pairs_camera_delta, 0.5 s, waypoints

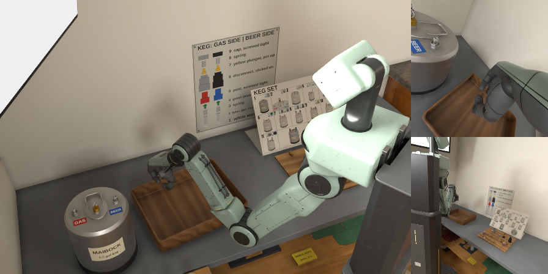R -152 171 1572, 3 80 61, -70 -42 58, 4, tips 22 39 129, 24 74 131, 8 52 89, -13 49 79. Base. Camera 2115, -3 -77 -64

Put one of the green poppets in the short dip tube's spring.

position x=+178 y=-16 z=+87 rotation rx=+0.8 ry=+5.9 rz=+4.0 thumb thumb_x=+0 thumb_y=-1 thumb_z=+0 index index_x=+0 index_y=+0 index_z=+0 middle middle_x=+0 middle_y=+0 middle_z=+0 ring ring_x=+0 ring_y=+0 ring_z=+0 | base forward=+0 left=+0 turn_left=+0.0
